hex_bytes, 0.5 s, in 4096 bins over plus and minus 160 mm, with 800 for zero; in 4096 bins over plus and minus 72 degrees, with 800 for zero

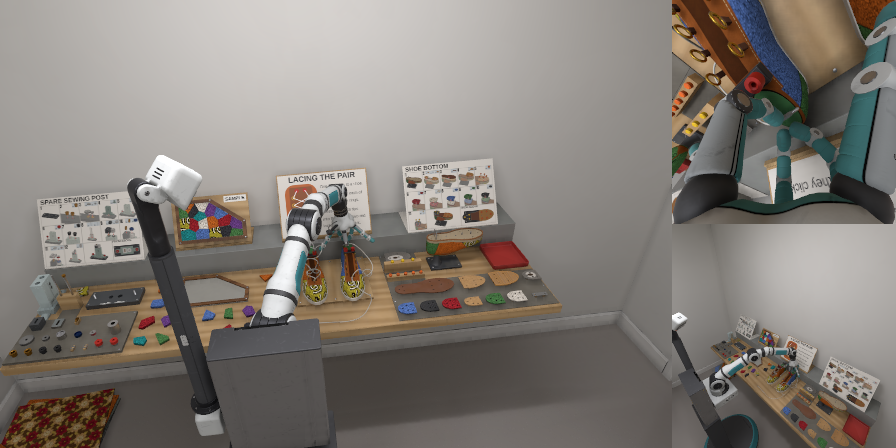R -5 1071 1574, 13 99 2, -3 -1 100, 13, tips 0 -14 133, 113 -37 129, 9 11 132, -9 11 133, -111 -36 131. Base. Camera 1203, -3 53 85, 100 5 0

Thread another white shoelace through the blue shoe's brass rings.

78580680780F907906EB0800800800800800800800800800800800800800800800800800800
